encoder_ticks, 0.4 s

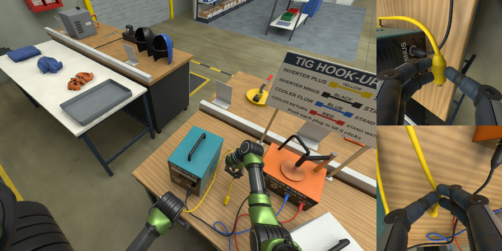R joints -4 18 77 28 -89 104, 572 -158 123, -5 -19 -98, -14 -97 20, 0, tips 0 -9 146, 12 4 147, -12 6 147. L joints -29 -22 119 -4 -106 4, 350 97 134, 51 -16 -85, -75 39 -53, 14, tips 0 15 144, 12 -18 147, -12 -14 146. Torso joints 834. Base. Camera 111 13 978, 66 11 -74, 17 -99 0
2000,2248,2918,2369,1040,3230,0,0,-9,146,12,4,147,-12,6,147,1715,1796,3408,2000,846,2096,14,0,15,144,12,-18,147,-12,-14,146,834,0,0,2048

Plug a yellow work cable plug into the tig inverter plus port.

2019,2281,2805,2406,1106,3173,0,0,26,121,12,-23,129,-12,-24,129,1811,1819,3381,1826,881,1635,0,0,-16,126,12,12,132,-12,13,131,834,0,0,2048
